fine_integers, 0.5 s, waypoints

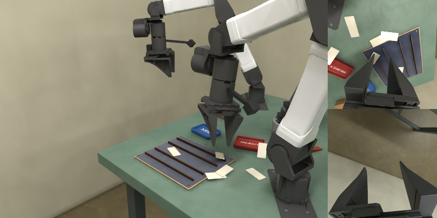R 399 -296 915, -4 0 -100, 3 100 0, 75. L 209 212 876, 9 8 -99, 95 30 11, 34. Camera 237 858 1212, 16 -92 -37, -99 -16 -2
39941,-29565,91480,-481,-30984,-66,7500,20898,21222,87558,18345,25109,1904,3447

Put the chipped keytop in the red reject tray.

39940,-29563,91479,-480,-30984,-66,7500,21157,19913,84299,21874,21945,2313,3447
